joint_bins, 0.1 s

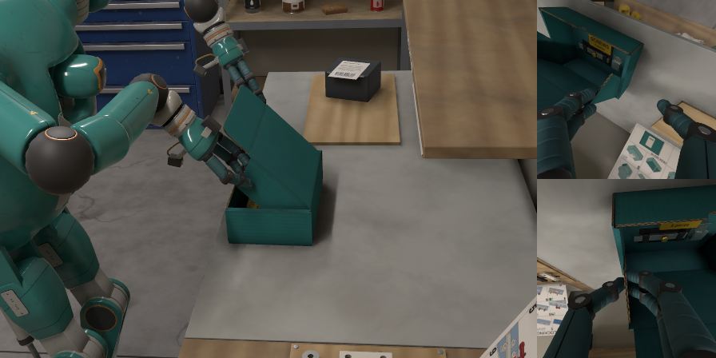R joints 77 60 -70 131 34 -86 2, 495 -146 936, 69 1 -72, 1 100 2, 0, tips 0 -8 145, 12 6 146, -12 7 146. L joints 85 75 -71 130 62 -58 11, 472 135 966, 49 -32 -81, -17 88 -45, 85, tips 0 52 145, 12 -51 147, -12 -50 147. Torso joints 465. Base. Camera 729 -1319 1602, -14 86 -49, 99 13 -6

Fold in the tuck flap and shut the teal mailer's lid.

127 128 127 127 128 129 128 0 128 128 128 128 128 128 128 128 128 123 132 127 119 150 148 118 173 128 128 128 128 128 128 128 128 128 129 128 128 128
